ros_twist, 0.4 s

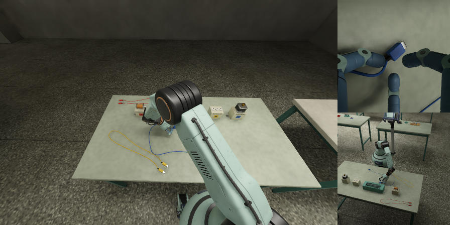R 478 188 28, 21 -54 -81, -66 -69 29, 28, tips 0 -22 133, 19 11 133, -18 11 133. Base. Camera 46 211 736, 62 1 -78, 1 -100 0

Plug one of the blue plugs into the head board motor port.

twist: {linear: {x: 0.011, y: -0.024, z: -0.036}, angular: {x: 0.00, y: 0.00, z: -0.01}}
gripper: {position: 0.025}
thumb: {thumb_x: 0.000, thumb_y: 0.005, thumb_z: 0.000}
index: {index_x: -0.005, index_y: -0.005, index_z: -0.001}
middle: {middle_x: 0.008, middle_y: -0.003, middle_z: -0.001}
cmd_vel: {linear: {x: 0.000, y: 0.000}, angular: {z: 0.000}}
